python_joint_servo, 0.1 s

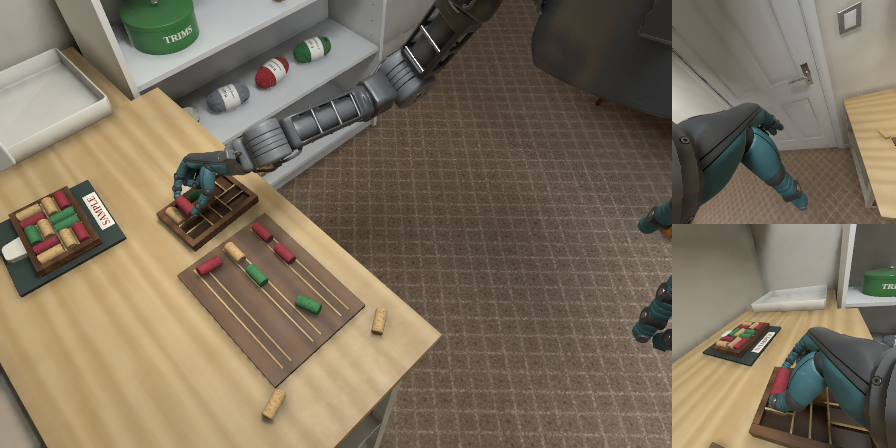R joints -9 22 24 100 164 60 -72, 467 -641 72, 66 -17 -73, -22 -98 2, 28, tips 15 15 125, 15 72 125, 6 44 64, -10 42 56. L joints 99 33 -71 114 67 -102 88, 493 53 453, 5 -11 -99, -98 -19 -3, 96, tips 15 12 123, 21 -106 124, 4 -106 125, -13 -107 122. Torso joints 506. Base. Camera 808 -76 817, -49 -30 -82, -52 85 -1
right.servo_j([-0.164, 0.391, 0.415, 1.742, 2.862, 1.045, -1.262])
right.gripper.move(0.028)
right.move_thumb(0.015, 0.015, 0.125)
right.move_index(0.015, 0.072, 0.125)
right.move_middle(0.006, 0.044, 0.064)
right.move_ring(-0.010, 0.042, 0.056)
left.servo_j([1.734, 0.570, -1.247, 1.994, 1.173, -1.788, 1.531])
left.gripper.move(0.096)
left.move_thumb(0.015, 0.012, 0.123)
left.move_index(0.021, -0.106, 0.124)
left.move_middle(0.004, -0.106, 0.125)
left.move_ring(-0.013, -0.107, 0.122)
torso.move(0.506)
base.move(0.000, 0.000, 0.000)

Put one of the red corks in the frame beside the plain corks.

right.servo_j([-0.038, 0.186, 0.625, 1.692, 2.851, 0.915, -1.597])
right.gripper.move(0.013)
right.move_thumb(0.016, 0.025, 0.124)
right.move_index(0.016, 0.062, 0.124)
left.servo_j([1.734, 0.569, -1.247, 1.994, 1.173, -1.788, 1.532])
